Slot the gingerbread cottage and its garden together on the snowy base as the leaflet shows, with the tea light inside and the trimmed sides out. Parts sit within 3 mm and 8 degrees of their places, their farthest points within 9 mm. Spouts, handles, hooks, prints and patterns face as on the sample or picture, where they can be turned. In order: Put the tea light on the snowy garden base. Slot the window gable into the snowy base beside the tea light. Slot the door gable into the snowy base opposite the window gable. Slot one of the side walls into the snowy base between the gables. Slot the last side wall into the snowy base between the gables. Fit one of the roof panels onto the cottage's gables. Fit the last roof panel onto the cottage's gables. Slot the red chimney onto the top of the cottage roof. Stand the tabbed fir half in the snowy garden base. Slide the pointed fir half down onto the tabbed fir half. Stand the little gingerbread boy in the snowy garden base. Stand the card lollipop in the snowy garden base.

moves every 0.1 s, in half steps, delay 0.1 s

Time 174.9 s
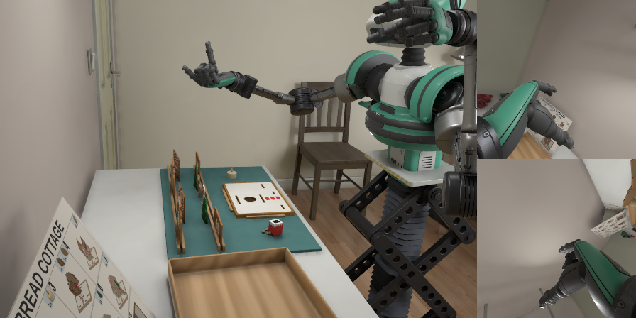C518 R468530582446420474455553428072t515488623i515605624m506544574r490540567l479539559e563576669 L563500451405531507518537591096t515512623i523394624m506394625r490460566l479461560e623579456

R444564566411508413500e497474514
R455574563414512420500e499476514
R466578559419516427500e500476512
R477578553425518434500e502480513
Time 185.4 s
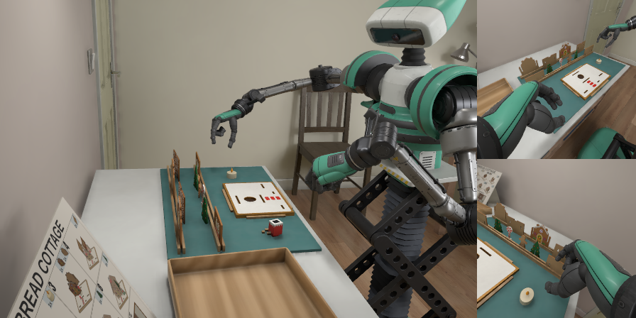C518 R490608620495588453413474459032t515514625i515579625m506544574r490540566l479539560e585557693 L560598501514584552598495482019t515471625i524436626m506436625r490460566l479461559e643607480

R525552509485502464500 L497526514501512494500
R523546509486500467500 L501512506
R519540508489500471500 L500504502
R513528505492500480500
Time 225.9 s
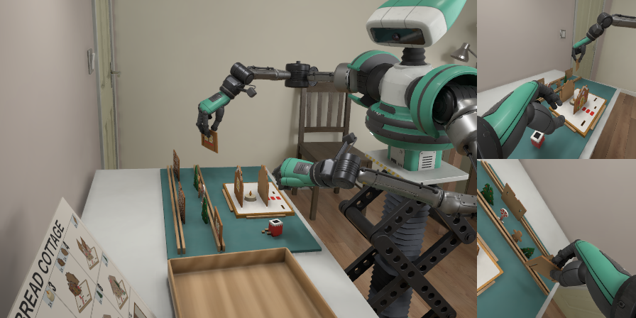C518 R480591600491598516415500447000t515540624i524554626m506555625r490543556l478541551e558551672 L540603519495573568592529475019t515470624i523436626m507436625r490460566l478461560e645586459

R546448440498460498500
R546456442498460498500e490484488
R546464442498462500500
R546472442498462500500
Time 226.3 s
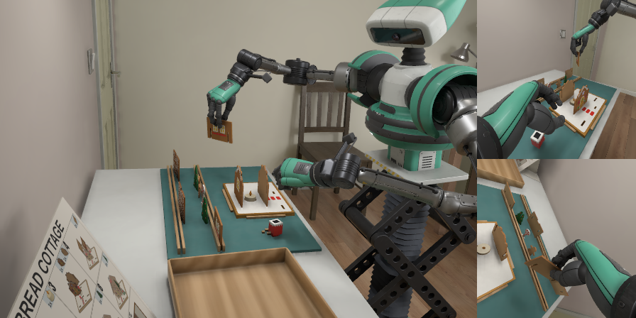C518 R488581589488598513431501428000t515540624i524554626m506555625r490543556l478541551e556548670 L540603519495573568592529475019t515470624i523436626m507436625r490460566l478461560e645586459

R546480442500460500500
R546488442500460500500
R544496441500460500500
R546504442500460500500
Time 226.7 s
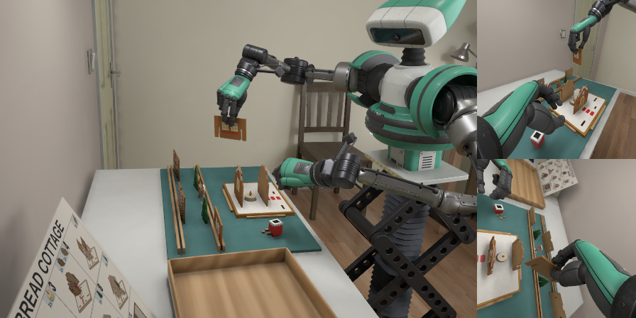C518 R498575576485598508456501410000t515540624i524554626m506555625r490543556l478541551e553548666 L540603519495573568592529475019t515470624i523436626m507436625r490460566l478461560e645586459

R546512442500460502500
R546522442500462502500e487508473
R546530442502462502500
R544536441501460504500
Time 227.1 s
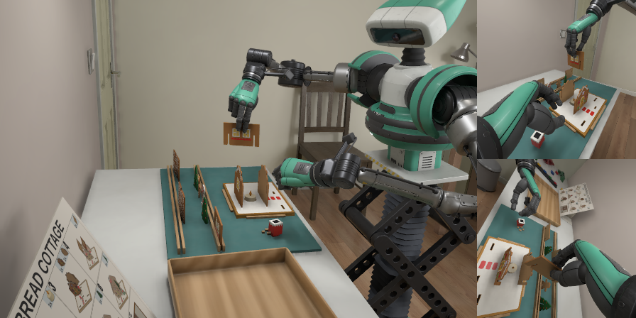C518 R507578564482598504482501402000t515540624i524554626m506555625r490543556l478541551e550549661 L540603519495573568592529475019t515470624i523436626m507436625r490460566l478461560e645586459

R543548445502462502500
R538554452502468502500
R527556465500476502500
R519554477500484502500
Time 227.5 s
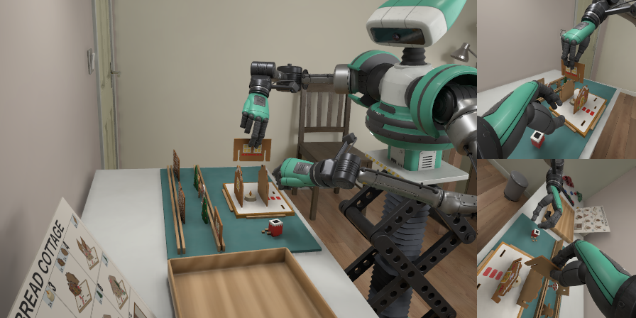C518 R516587552479598501507502400000t515540624i524554626m506555625r490543556l478541551e548553654 L540603519495573568592529475019t515470624i523436626m507436625r490460566l478461560e645586459

R511542488500492500500
R505528495
hold
hold
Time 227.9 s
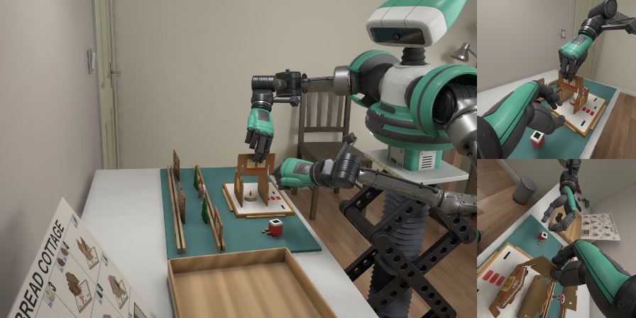C518 R518595549479598499515503401000t515540624i524554626m506555625r490543556l478541551e548558651 L540603519495573568592529475019t515470624i523436626m507436625r490460566l478461560e645586459

hold
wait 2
R500502502
R500506502498498500500
R502510502
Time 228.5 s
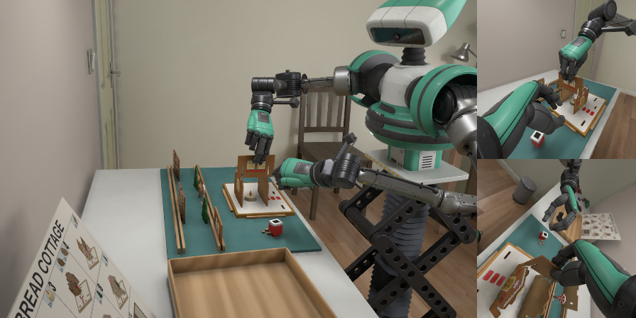C518 R518596549479598499515503401000t515540624i524554626m506555625r490543556l478541551e548558652 L540603519495573568592529475019t515470624i523436626m507436625r490460566l478461560e645586459

R500510502
R502510500
R500510500
R502508500e500496502
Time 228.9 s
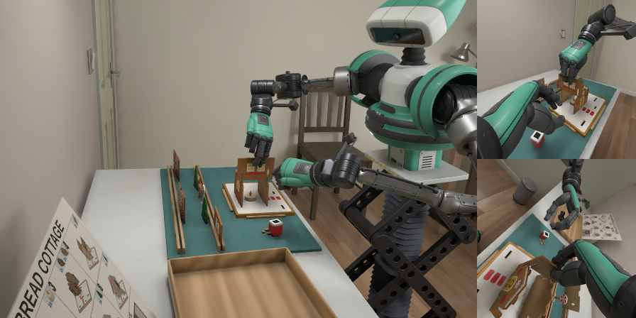C518 R518598549479598498516502401000t515540624i524554626m506555625r490543556l478541551e548559652 L540603519495573568592529475019t515470624i523436626m507436625r490460566l478461560e645586459

R500506500
hold
hold
hold
R502506500
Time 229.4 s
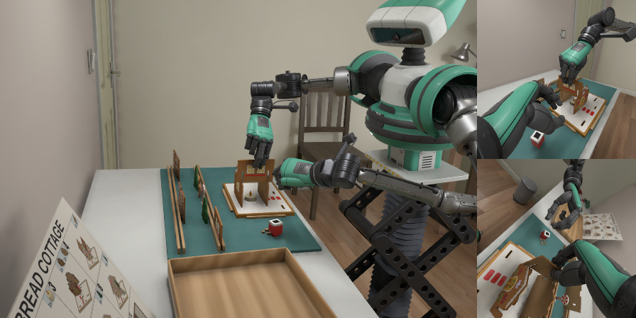C518 R518600549479598498516502401000t515540624i524554626m506555625r490543556l478541551e548559652 L540603519495573568592529475019t515470624i523436626m507436625r490460566l478461560e645586459

R502512498
R502520498
R500526498
R500530500
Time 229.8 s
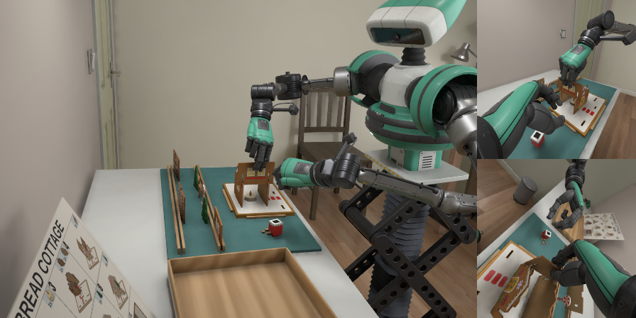C518 R518602549479598498516502401000t515540624i524554626m506555625r490543556l478541551e548560652 L540603519495573568592529475019t515470624i523436626m507436625r490460566l478461560e645586459

R500530500498500500500
R502530502498500500500
R499526504496500499500
R500520502496500499500
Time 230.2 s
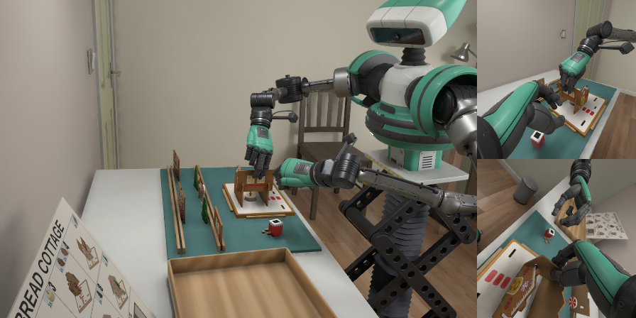C518 R519608549479598497516501401000t514541624i524554626m506556625r490543556l478541551e549562653 L540603519495573568592529475019t515470624i523436626m507436625r490460566l478461560e645586459

R500516502496500499500
R500512502496500499500
R500510502
R500506500498500500500
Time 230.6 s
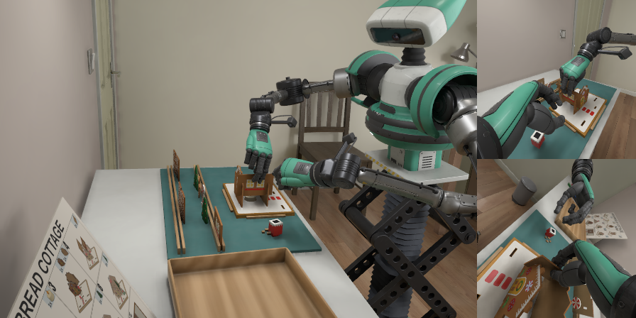C518 R518611549480598495516498401000t514540624i524554626m506555625r490543556l478541551e550565654 L540603519495573568592529475019t515470624i523436626m507436625r490460566l478461560e645586459

hold
R500500500
Rt502510497m499494497
hold
R500502500
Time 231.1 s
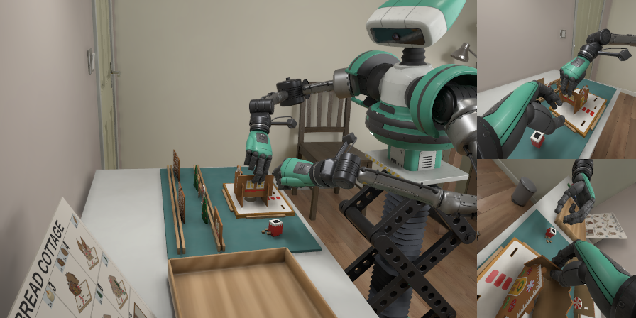C518 R518612549480598494516497401000t514540624i524554626m506555625r490543556l478541551e550565654 L540603519495573568592529475019t515470624i523436626m507436625r490460566l478461560e645586459

R500508502498500500500
R500514502494500499500
R500520502492502498500
R500524502492502498500
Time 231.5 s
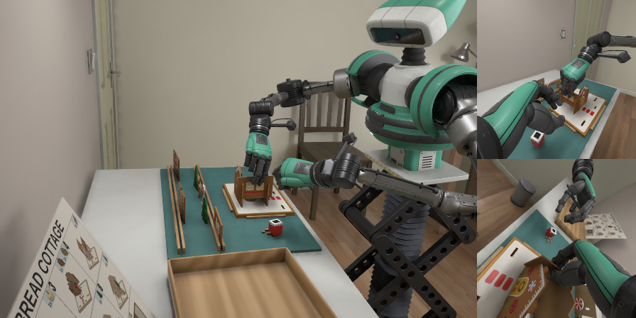C518 R518614549480598492516495401000t514540625i524554626m505555625r490543556l478541551e551566655 L540603519495573568592529475019t515470624i523436626m507436625r490460566l478461560e645586459

R502526502492500500500
R502524502
R502524502498500500500
R500520500
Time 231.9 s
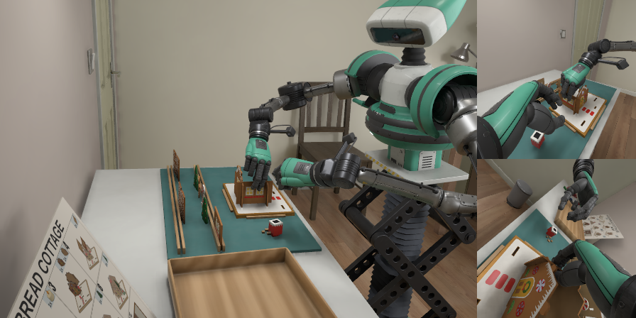C518 R518617549480597487516490402000t514540625i524554626m505555625r490543556l478541551e553569657 L540603519495573568592529475019t515470624i523436626m507436625r490460566l478461560e645586459

R502516500
R504514501
hold
hold
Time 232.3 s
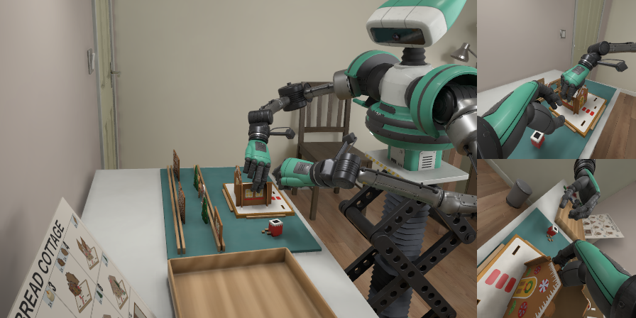C518 R518619549480597487515490402000t514540625i524553625m505555625r490543556l478541551e553570656 L540603519495573568592529475019t515470624i523436626m507436625r490460566l478461560e645586459

R504508501500500502500t504514496i498493498m500493497
R506504501499500506500t505523491i497489496m500489495r500499501l500500501
R506506501498500508500t506530486i496486493m500486492
R506508501i497485493
R506512499501500504500i497485493m498485492r500501499
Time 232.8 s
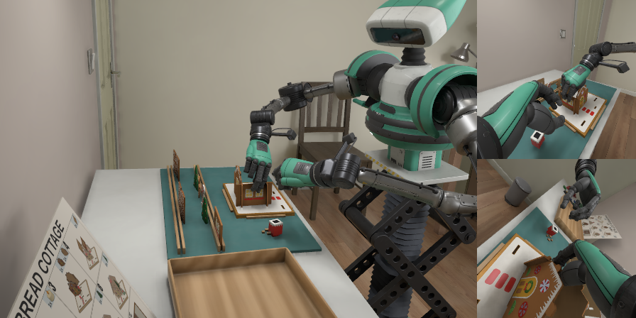C518 R518619549476596486515489402000t514541625i523553626m507555625r490543557l478541551e553570658 L540603519495573568592529475019t515470624i523436626m507436625r490460566l478461560e645586459

R506516499l501500499
R506518499
R504518501500498498500e498500498
hold
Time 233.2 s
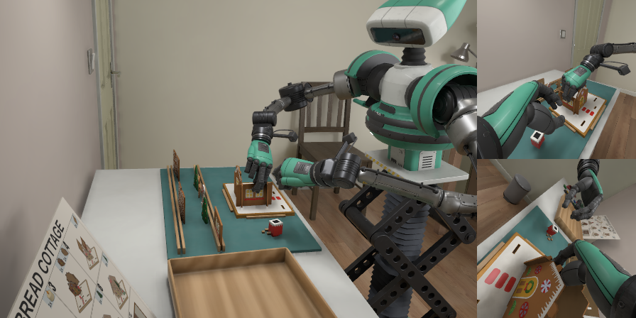C518 R518619549474595486515490402000t514541624i522553625m509554625r490543556l478541551e554570658 L540603519495573568592529475019t515470624i523436626m507436625r490460566l478461560e645586459

R502518500
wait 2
R502510500t503516494i499492497m497492496
R500502500500500500500t500499500i500499500m500499500
R500500500i500501500m501501500
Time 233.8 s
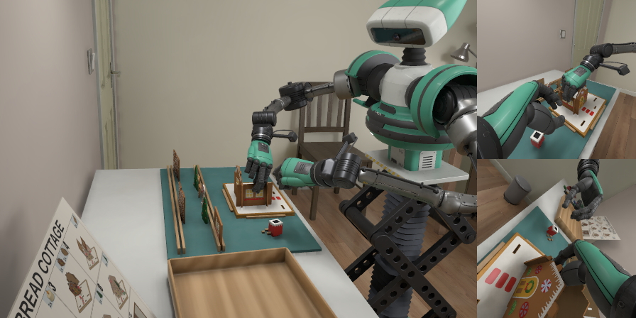C518 R518619549474595485516489402000t514541624i522553625m509554625r490543556l478541551e553569658 L541603519495573568592529475019t515470624i523436626m507436625r490460566l478461560e645586459

Rt500499500i500502500m501502500
Rt500499500i499502500
Rt500498500i499503500m500502500
Rt501494500i500505500m500504500r500498503l500500502
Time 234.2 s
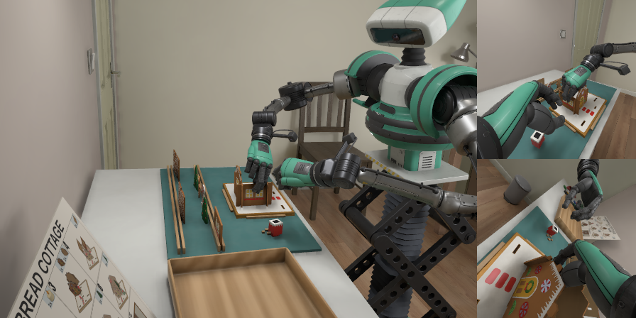C518 R518619549474595485516489402003t513538625i521556626m509557625r490543556l478541551e553569658 L540603519495573568592529475019t515470624i523436626m507436625r490460566l478461560e645586459

Rt502493499i501504500r500499503l500499503
Rm498502500r500498507l501498506
Ri501502500r500500504l500499504
Ri502501500r500499502
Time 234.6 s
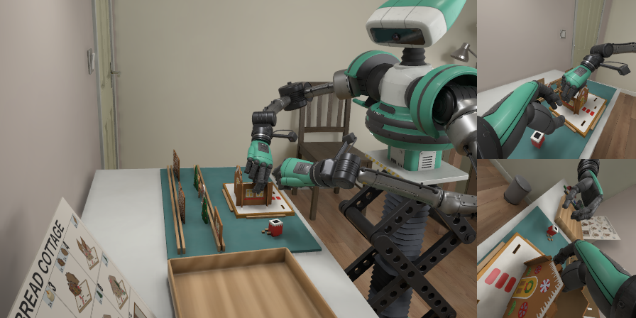C518 R518619549474595485516489402013t515532624i522560625m508561625r490541561l479540555e553569658 L540603519495573568592529475019t515470624i523436626m507436625r490460566l478461560e645586459

R500496500t501499500m499500500r500500502l500500502 L498500500498498500500
R502490500i501500500 L490500498496496497500
R504476501t500501500r500500502 L481502494489494494500
R506460503r500500502l500500502 L469506490482492490500
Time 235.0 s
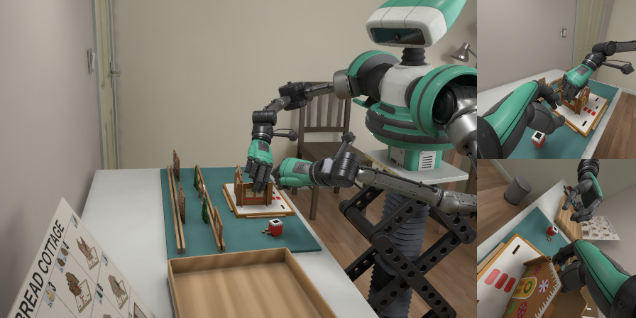C518 R519618549474595485516489402014t516531624i524560625m506561625r490541563l478540558e553569658 L540603519495574568593528476019t515470624i523436626m507436625r490460566l478461560e644586458

R504448509496502497500t499499501i500504500m500503500 L458508486474490489500
R500446518495506493500r500499501 L448508484470486486500
R496452532490508488500i500503500m500503500r500499501 L444508483468482486500
R491464547485512481500l501499500 L442510483466482487500
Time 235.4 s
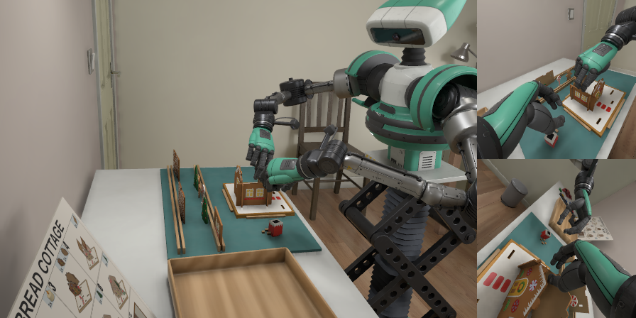C518 R519608552476596484513486402018t515530625i524564625m506563625r490541566l478540559e554566661 L530605515497585552597515480019t515470624i523436626m507436625r490460566l478461560e635584457

R488480561482514476500 L443510481463482489500
R485490568481518472500 L442508483463480489500
R484496570479518471500 L442510483463480491500
R484498570479518469500e541496549 L442512483465480491500
